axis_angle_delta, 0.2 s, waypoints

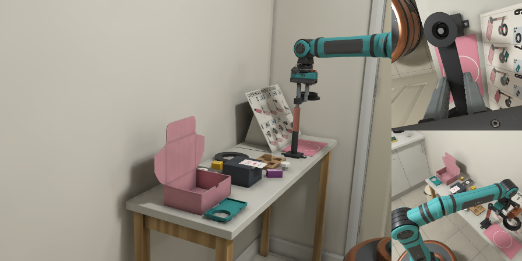R 619 48 252, 0 0 -100, 91 42 0, 21. Camera -632 1549 558, 79 -57 -24, -58 -81 2

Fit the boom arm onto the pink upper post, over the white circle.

position: 0.0 0.0 -1.3; rotation: -0.77 -0.64 0.02 0.1; gripper: 1.1
